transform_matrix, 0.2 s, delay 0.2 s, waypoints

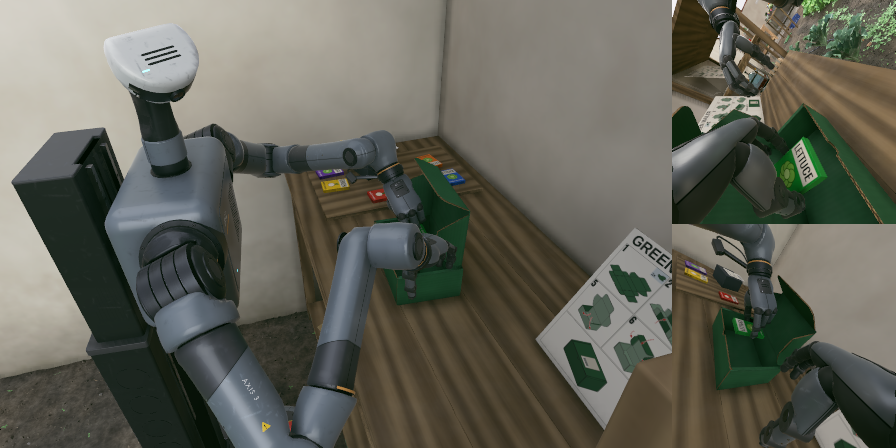R 485 -71 994, 13 13 -98, 69 70 18, 78, tips 17 -1 124, 28 94 125, 6 94 125, -17 95 121. L 522 147 942, 31 2 -95, -14 99 -3, 36, tips 17 -9 124, 26 -78 125, 6 -45 65, -13 -42 57. Base. Camera 249 -738 1613, 9 82 -57, 99 -15 -6
right matrix: -0.715 0.688 0.127 0.485 0.699 0.703 0.129 -0.071 -0.001 0.181 -0.984 0.994; gripper: 0.078; thumb: 0.017 -0.001 0.124; index: 0.028 0.094 0.125; middle: 0.006 0.094 0.125; ring: -0.017 0.095 0.121
left matrix: -0.941 -0.137 0.308 0.522 -0.138 0.990 0.017 0.147 -0.308 -0.026 -0.951 0.942; gripper: 0.036; thumb: 0.017 -0.009 0.124; index: 0.026 -0.078 0.125; middle: 0.006 -0.045 0.065; ring: -0.013 -0.042 0.057
base: 0.000 0.000 0.000

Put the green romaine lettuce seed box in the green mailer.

right matrix: -0.724 0.679 0.123 0.485 0.690 0.713 0.126 -0.072 -0.002 0.176 -0.984 0.994; gripper: 0.079; index: 0.028 0.093 0.125; ring: -0.017 0.095 0.120
left matrix: -0.942 -0.131 0.309 0.533 -0.133 0.991 0.015 0.143 -0.308 -0.026 -0.951 0.875; gripper: 0.021; thumb: 0.017 -0.016 0.124; index: 0.025 -0.072 0.124; middle: 0.006 -0.044 0.066; ring: -0.013 -0.041 0.058
base: 0.000 0.000 -0.001
